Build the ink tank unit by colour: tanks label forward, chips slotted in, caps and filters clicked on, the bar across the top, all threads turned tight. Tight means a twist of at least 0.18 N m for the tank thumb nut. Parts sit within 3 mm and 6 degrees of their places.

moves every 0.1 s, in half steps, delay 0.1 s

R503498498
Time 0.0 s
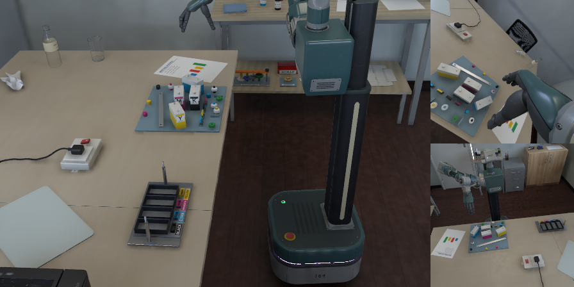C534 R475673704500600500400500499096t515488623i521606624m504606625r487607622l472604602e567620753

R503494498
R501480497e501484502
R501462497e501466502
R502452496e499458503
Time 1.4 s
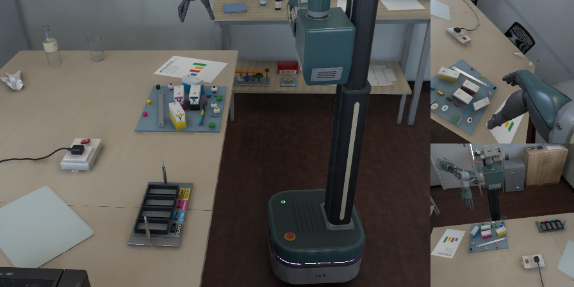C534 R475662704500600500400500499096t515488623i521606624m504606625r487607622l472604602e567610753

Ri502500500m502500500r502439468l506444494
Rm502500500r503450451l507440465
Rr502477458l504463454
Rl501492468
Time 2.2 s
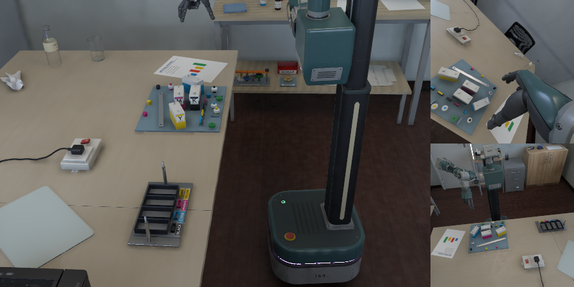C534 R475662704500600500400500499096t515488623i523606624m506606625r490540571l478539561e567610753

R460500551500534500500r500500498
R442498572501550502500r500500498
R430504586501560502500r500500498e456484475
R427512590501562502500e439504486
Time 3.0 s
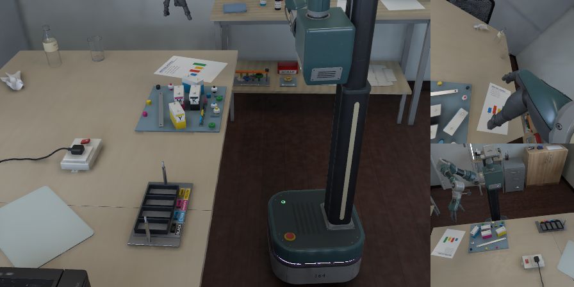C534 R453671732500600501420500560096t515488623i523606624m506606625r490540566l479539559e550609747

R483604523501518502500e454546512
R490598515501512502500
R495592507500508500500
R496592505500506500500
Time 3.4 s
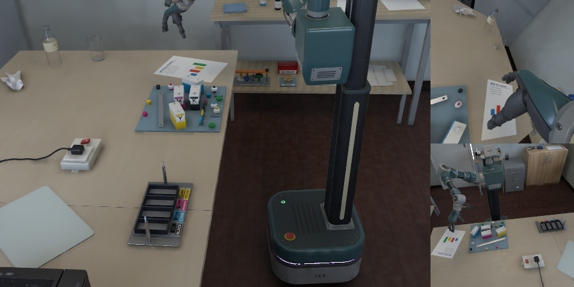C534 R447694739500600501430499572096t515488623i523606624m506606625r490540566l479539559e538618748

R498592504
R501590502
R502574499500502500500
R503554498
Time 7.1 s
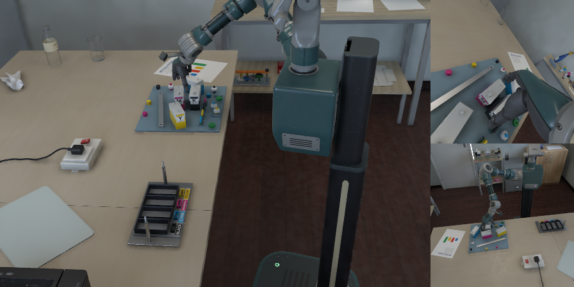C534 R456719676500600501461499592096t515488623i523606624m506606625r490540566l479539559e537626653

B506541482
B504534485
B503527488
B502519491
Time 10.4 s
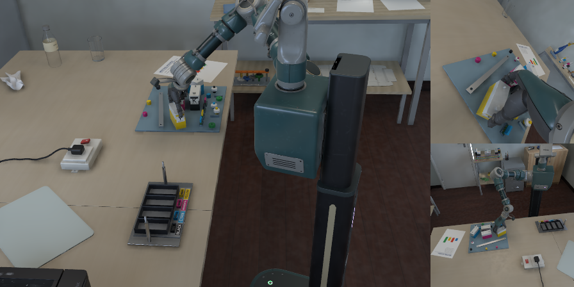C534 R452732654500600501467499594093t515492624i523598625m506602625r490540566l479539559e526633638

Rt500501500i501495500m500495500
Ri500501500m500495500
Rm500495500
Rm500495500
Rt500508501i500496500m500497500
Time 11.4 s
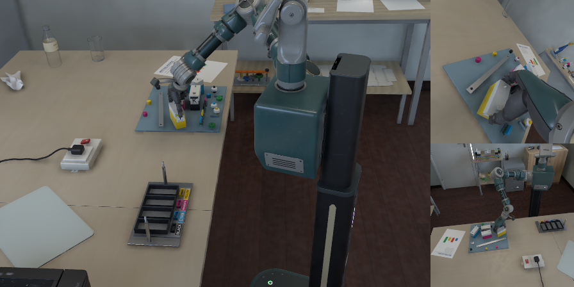C534 R452730654501600501467499594084t515496625i524596625m506596625r490540563l479539556e528631638

R510382478502492499500r500500497l500500498
R522380453500482500500r500500497l500500498
R535396427500472500500
R547432404500462500500i499483501r500501497l500501498
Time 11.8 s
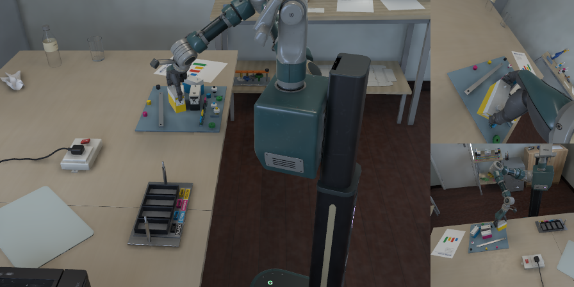C534 R454710649500600502461499592084t515496625i524596625m506596625r490540560l479540554e537622637

R553466391500456500500
R551490395499458498500
R543496411499466498500
R531498434499474498500r500501499l500501499
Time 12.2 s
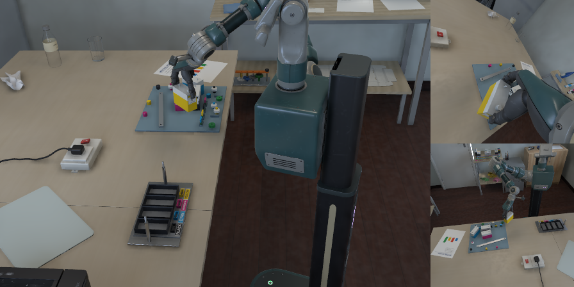C534 R464700628500600502436498577084t515496625i524596625m506596625r490540557l478541552e551618637

R521498456497482499500
R509500476
R504500491500498500500r499502499
hold
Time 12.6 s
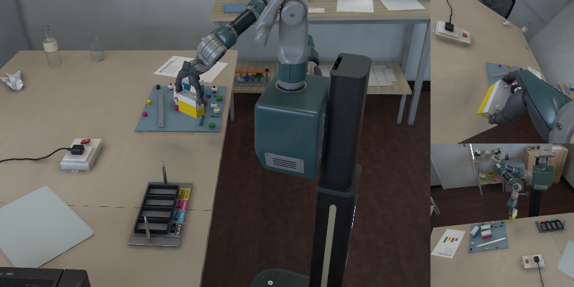C534 R469700618500600501426499568084t515496625i524596625m506596625r490541557l478542551e555619637

R501498497500500500500
hold
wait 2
R500498496
hold
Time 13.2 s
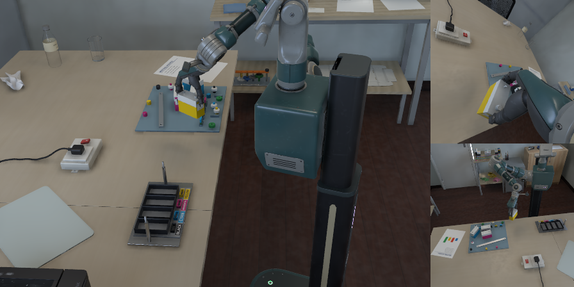C534 R469700618500600501426499567084t515496625i524596625m506596625r490543556l478542551e555619637

hold
hold
B499499503
B497498512
B495496526
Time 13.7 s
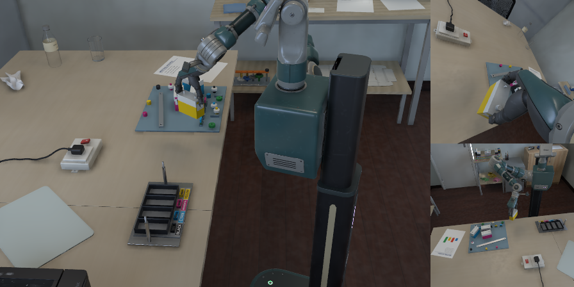C534 R468701618500600501426499567084t515496625i524596625m506596625r490543556l478542551e553619637

B492495540
B489493551
B487492561
B486491569
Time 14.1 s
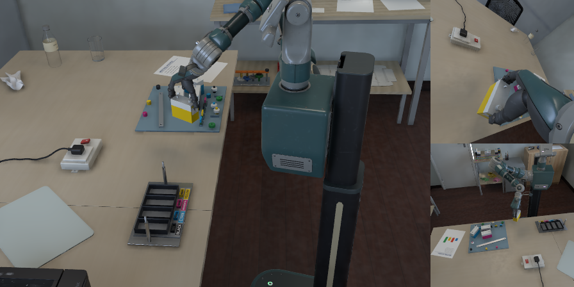C534 R462701609500600501419499559084t515496625i524596625m506596625r490543556l478542551e546619637

B485490574
B484490577
B484490577
B485490575
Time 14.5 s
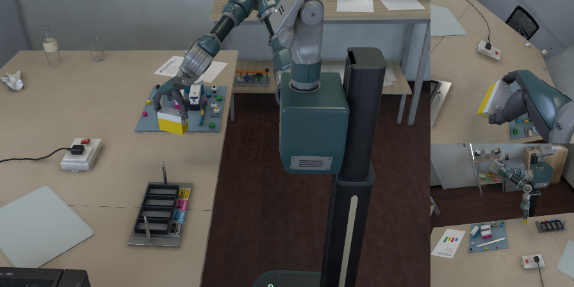C534 R453701590500600501409499541084t515496625i524596625m506596625r490543556l478542551e529619634

B486490571
B487491564
B489493554
B491495543
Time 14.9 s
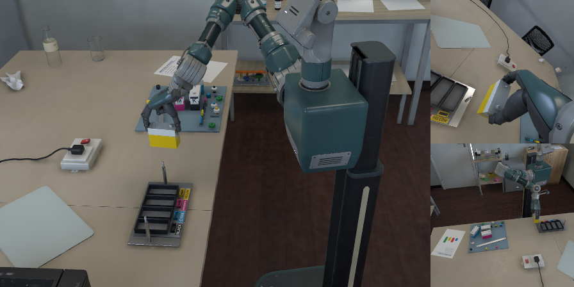C534 R448701567500600501402499519084t515496625i524596625m506596625r490543556l478542551e510619627

B493496531
B496498517
hold
hold
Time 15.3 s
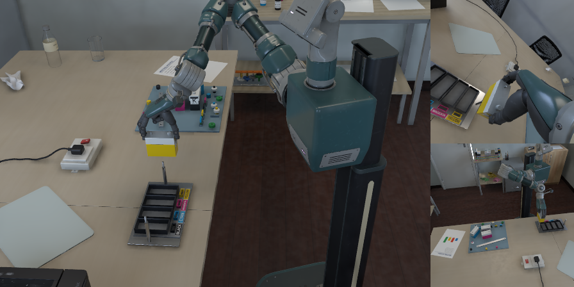C534 R448701559499600501401499511084t515496625i524596625m506596625r490543556l478542551e506618624

hold
hold
hold
R498498476
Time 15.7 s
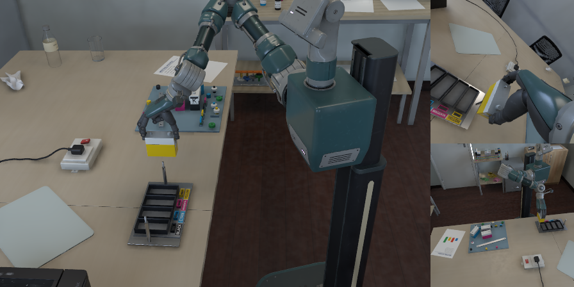C534 R448701559499600501401499511084t515496625i524596625m506596625r490543556l478542551e506619624

R493504451
R491538440
R493574447e425538458
R497592467e428564474
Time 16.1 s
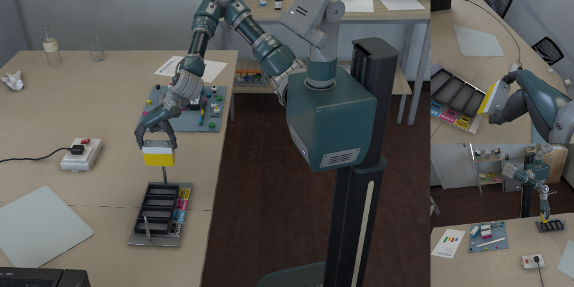C534 R446708548499600502401499511084t515496625i524596625m506596625r490543556l478542551e494619613

R499590487498500501500e445556481
R504568495
R505546497
R503522498
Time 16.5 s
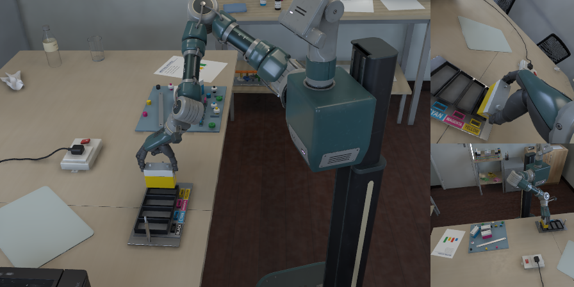C534 R445723547499600501401499511084t515496625i524596625m506596625r490543556l478542551e486626610

Rt500529501m500483499
hold
hold
R502498499
R501502497
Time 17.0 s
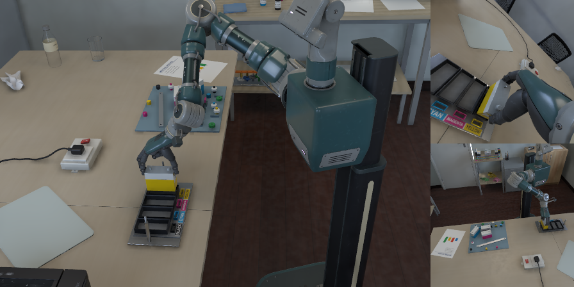C534 R445725547499600501401499511084t515496625i524596625m506596625r490543556l478542551e485628609

R501504497503500501500
R502506496
R503508498
R502508499
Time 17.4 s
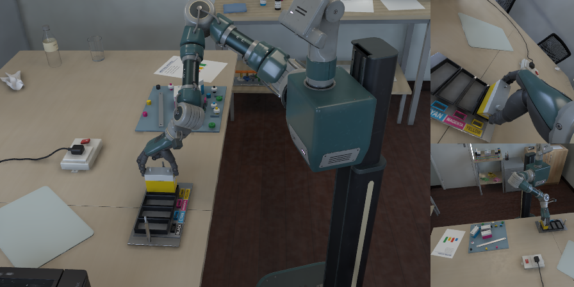C534 R445727546499600502401498511084t515496625i524596625m506596625r490543556l478542551e483629608

R502508499
R502510499
R502510499
R502510499
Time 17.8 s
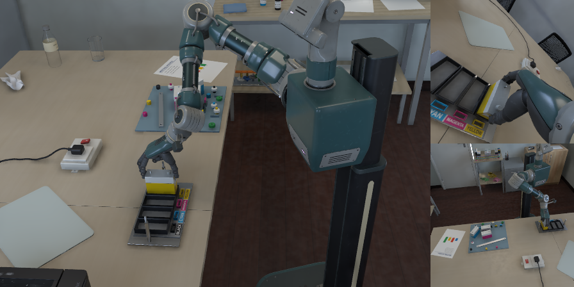C534 R445729546499600502401498511084t515496625i524596625m506596625r490543556l478542551e483630608

R503510498
R503508498
R502506499
R502504499
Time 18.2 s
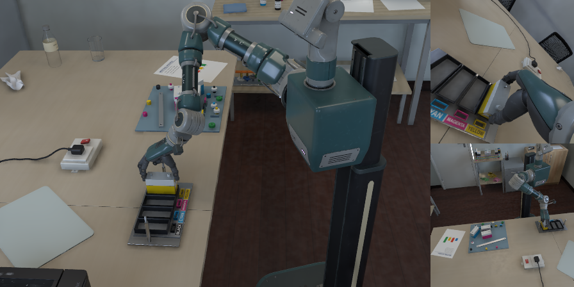C534 R445731546499600502401498511084t515496625i524596625m506596625r490543556l478542551e481632607

hold
Rt502529501
hold
hold
R503500498t500514501i499491501m500492500
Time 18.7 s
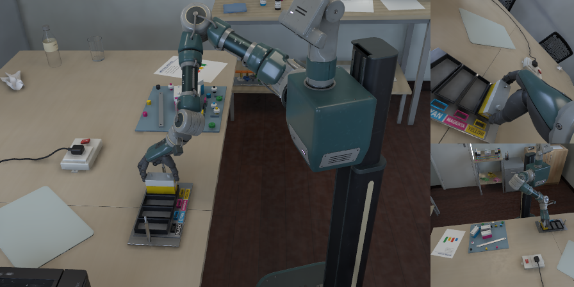C534 R445732546499600502401498511084t515496625i524596625m506596625r490543556l478542551e481632607

Rt499500500i500499500m500500501
Rt500499500i500501500m500501500
Rt500499500i500502500m500502500
Rt500499500i500502500m500502499
R502500499t500499500i500503500m500503500
Rt500496499i500505500m500506500r500499504l500499503
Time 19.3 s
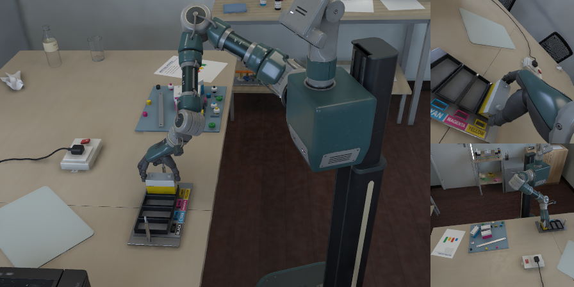C534 R445732546499600502401498511092t515492624i524599625m506599625r490543556l478542551e481632607

Rm500505500
Ri500502500r500498507l501498506
Rt500500501l500499503
Rr500499505l500500503
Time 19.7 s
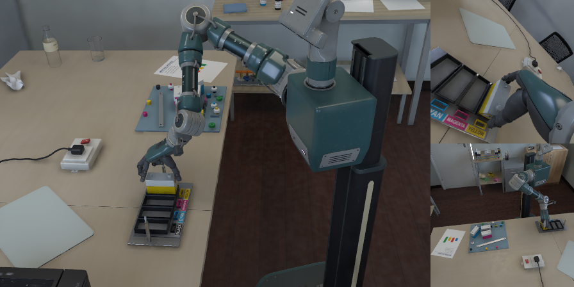C534 R445732546499600502401498511096t515489623i524604625m506604625r490541562l478540556e481632607

Rr500500502l500500502
R503486501t500498499i500502499m500502500r500500502
R502460503t500498499
R502444529500508500500m500502500l501500501
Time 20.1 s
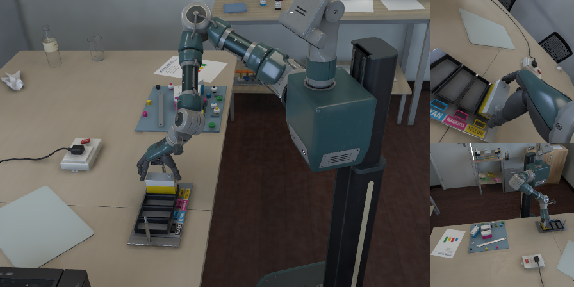C534 R445728547499600502401498511096t515489623i524602625m506605625r490540566l478540558e483630608

R504442571500522500500
R504458608500532500500
R505478626500536500500l500499501
R504494631500538500500
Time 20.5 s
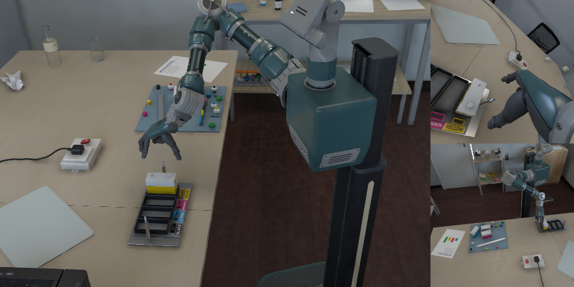C534 R446720563499600501404499527096t515488623i524602626m506606625r490540566l479540559e493628620

R505498633501540502500
R504498629501538502500
R506498619501536502500
R504498608503532501500
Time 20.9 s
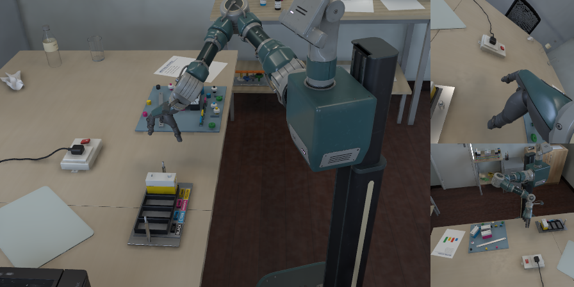C534 R447720591499600500415499553096t515488623i524602626m506606625r490540566l478539560e512639639

R502498584503526501500e559592538
R502500561502520499500e534524515
R502500552502516499500e522458501
R503496554503516501500e518436495
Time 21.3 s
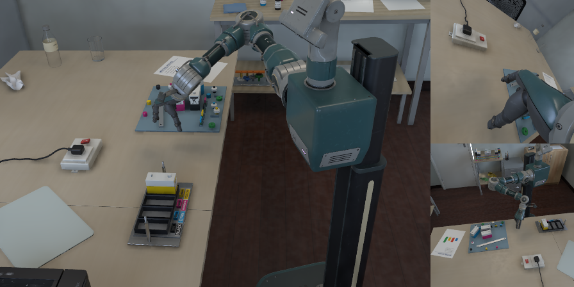C534 R447720608500600500425500567096t515488623i524602626m506606625r490540566l478539560e524654647

R504498560503518501500e517444493
R505498589500526500500e525438491
R506498619500534500500e529440490
R506496632501540502500e525454491
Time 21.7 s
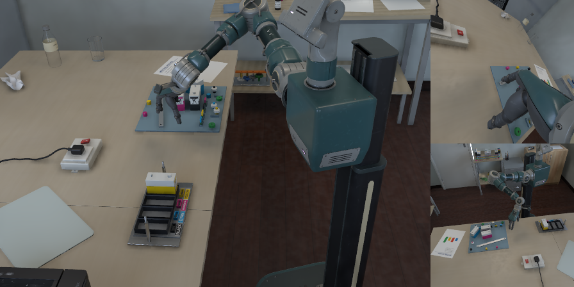C534 R448720624500600501437499578096t515488623i524602626m506606625r490540566l478539560e528641646

R507496634500540500500e518472495
R505496633500540500500e510486497
R505498633503538501500
R507500634503538501500
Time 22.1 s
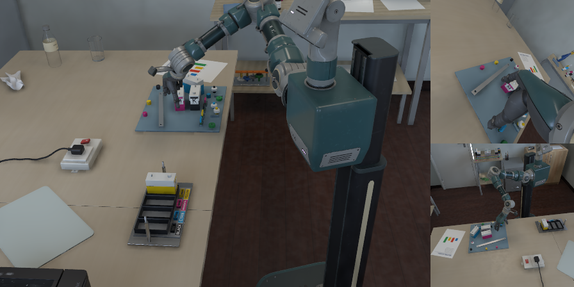C534 R449720653500600500462500592096t515488623i524602626m506606625r490540566l478539560e533634645

R506498632501538502500
R505504622501536502500
R505514605502532499500
R504526567502522499500
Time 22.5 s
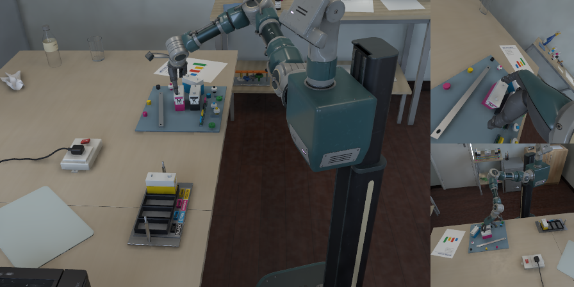C534 R450721680499600500488500599096t515488623i524602626m506606625r490540566l478539560e532638646

R503532530
R504522507
hold
hold
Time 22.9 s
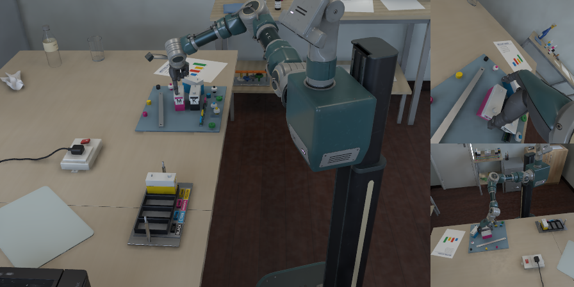C534 R451726687500600501495499600096t515488623i524602626m506606625r490540566l478539560e529645647

R501498497
hold
R502498499500502500500
hold
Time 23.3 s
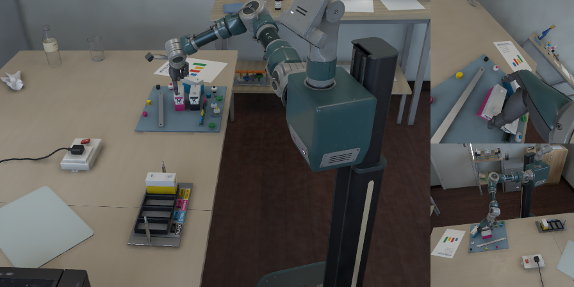C534 R451726687500600501495499600096t515488623i524602626m506606625r490540566l478539560e529645647

hold
hold
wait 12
R508510498
R513520499
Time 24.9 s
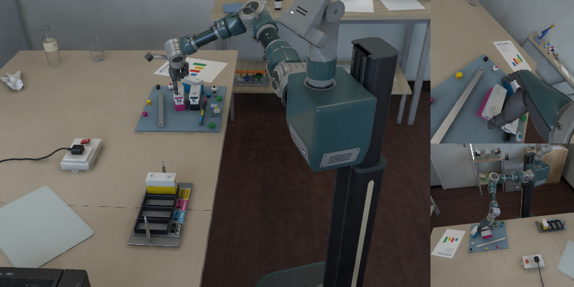C534 R451727687500600501495499600096t515488623i524602625m506606625r490540566l478539560e529645647

R512528500
R505526501t500509502i500499500m500497500
R502522499t500511502i500497500m500495500
R502510499m500495500
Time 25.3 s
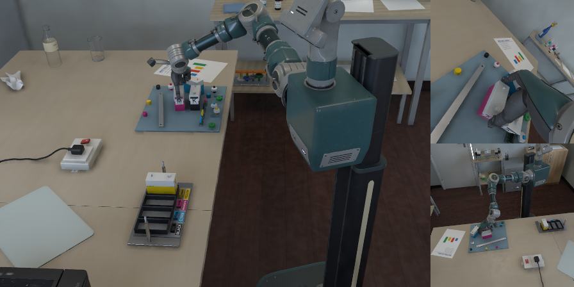C534 R452732687500600501495499600095t515492624i523600626m506605625r490540566l478539560e529647648

R502504496t500501500i500505498m500495500
R503504498499500498500m500495500
Rm500495500
Rm500495500
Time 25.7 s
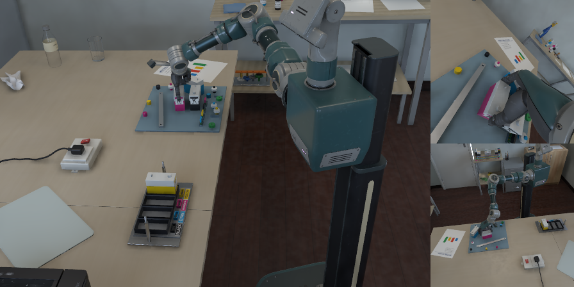C534 R452733687500600501495499600091t515493624i523600626m506598625r490540566l478539560e529648648

Rt500502501m500495500
Rt500509502i500501500m500497501
Rt501521502i500495501m500493500r500500498l501501498
R502494496t501532501i500489502m500487499r500500497
R502474496t501533500i500488502m500484499l501501497
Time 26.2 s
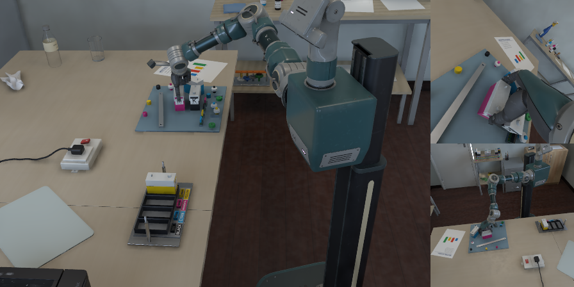C534 R452733687501600500495500600086t515497625i523599626m506597625r490540564l479540558e529648648

R500448493501498502500i500487503m500481499r500500497
R500416472501494502500t500530500r500500497l501500498e512442489
R500396447500488500500l500500498
R499402418500478500500r500500497l500500498
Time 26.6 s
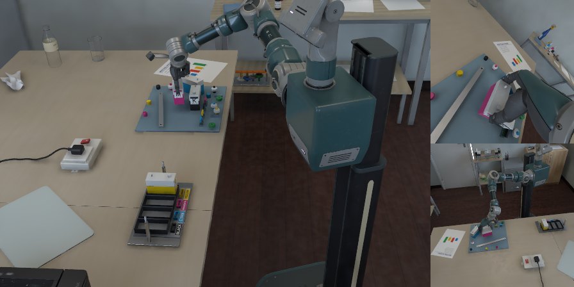C534 R452721683500600501492499600086t515498625i524600626m507597625r490540561l479540556e530641647

R498424395500472500500
R498446379500468500500r500501497l500501498
R496460371500466500500
R495472367500466500500e504480491
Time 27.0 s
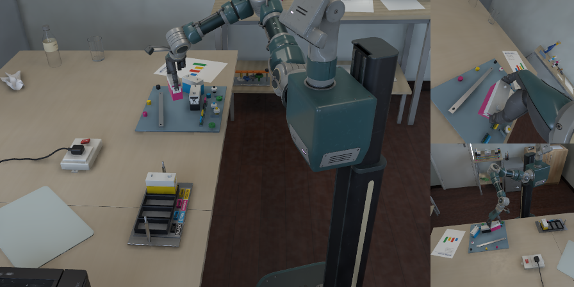C534 R451706661500600502472499596086t515498625i524600626m507597625r490541558l478541553e536628643

R494480365497464499500t501530500r500501498l500501498e494488494
R496488364497464499500e487500498
R496494364498464501500e479510500
R496498364500464500500r500501499e466518501
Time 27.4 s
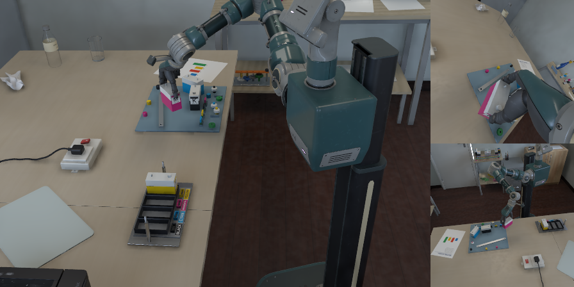C534 R449703633500600501449499586086t515497625i524599626m507597625r490542556l478542551e535625641

R494498365500464500500e455518498
R493498363497464499500e446510490
R496498364497464499500e438492473
R496498364498464501500e435470459
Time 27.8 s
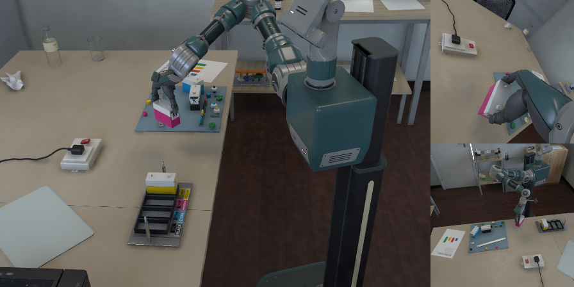C534 R447703601500600501426499567086t515497625i524599626m507597625r490542556l478542551e523626638

R496498364498464501500e432460445
R494498365498466501500e430458434
R494498365497466499500e432460426
R494498365497464499500
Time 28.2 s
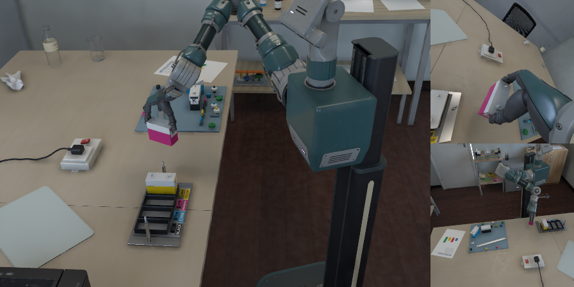C534 R446703576499600502413498549086t515497625i524599626m507597625r490542556l478542551e511619628

R494502365498464501500e430496434
R494510365498464501500e423528445
R494522372498466501500e420546449
R494542393498472501500e427542445
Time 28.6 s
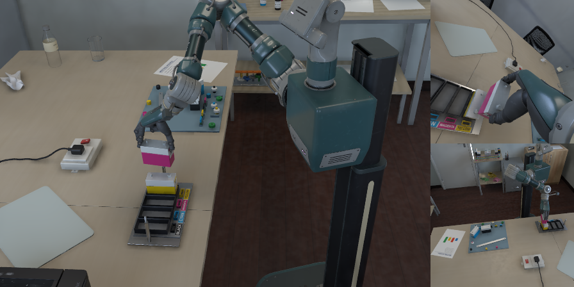C534 R444705545499600501402499522086t515497625i524599626m507597625r490542556l478542551e491619609

R497558419498478501500
R499568454497488499500
R501568481
R501558497498500501500
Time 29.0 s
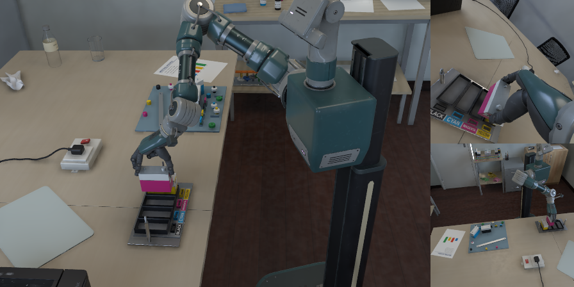C534 R444717533500600501401499512086t515497625i524599626m507597625r490542556l478542551e482624601

R500542500t502530500i498487502
R500522500
R502506499
hold
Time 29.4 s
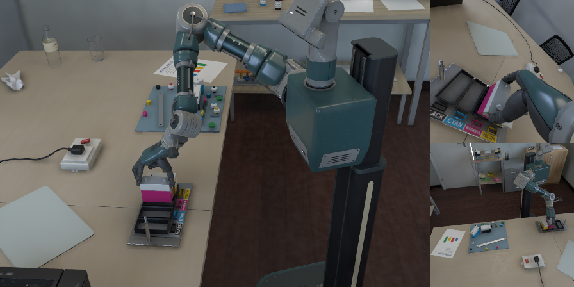C534 R443725534499600500401499512085t516497625i523598626m507597625r490542556l478542551e478629598

hold
hold
R502500496503498501500
R504502495504496500500
R504504495504498500500
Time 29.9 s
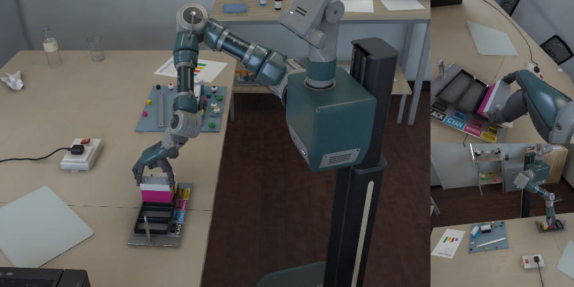C534 R444725533499600501401499511085t516497625i523598626m506597625r490542556l478542551e478629597

R503506498
R503508498t500530500i500488502
R502510499
R502510499
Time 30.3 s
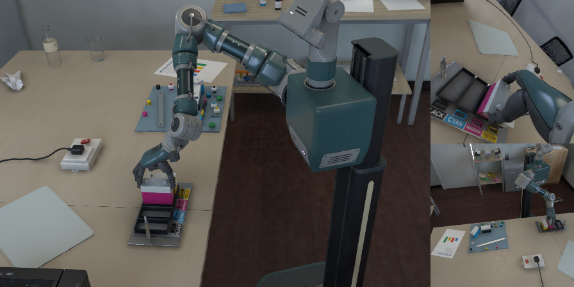C534 R444727533499600503401499510085t516497625i523598626m506597625r490542556l478542551e477630596

R502510499
R503508498
R503508498t499530500
R502508499
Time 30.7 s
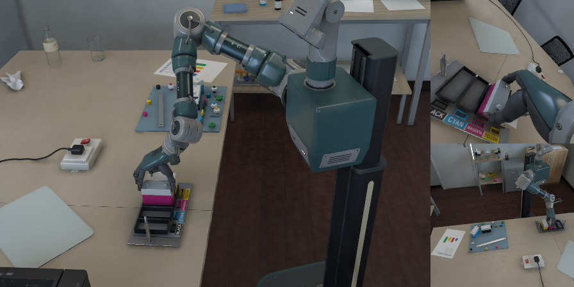C534 R444729533499600503401499510085t516497625i523598626m507597625r490542556l478542551e476631595

R502508499
R502506499
hold
R502500499
